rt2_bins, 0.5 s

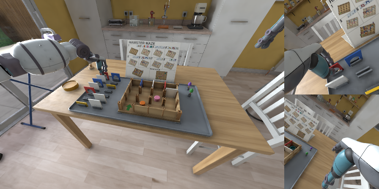R 693 -350 367, 0 0 -100, 100 0 0, 119, tips 21 -14 152, 30 130 154, 6 130 155. L 891 468 76, 4 -1 -100, -100 0 -4, 7, tips 21 -44 153, 30 -70 154, 6 -73 154. Base. Head 12 42. Camera 262 18 476, 73 15 -67, 21 -98 0

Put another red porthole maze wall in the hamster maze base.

0 128 128 128 128 128 128 0 128 128 128 128 128 128 128 128 128 128 128 128 128 128 128 245 128 129 128 128 127 129 129 132 128 128 128 128 128 128
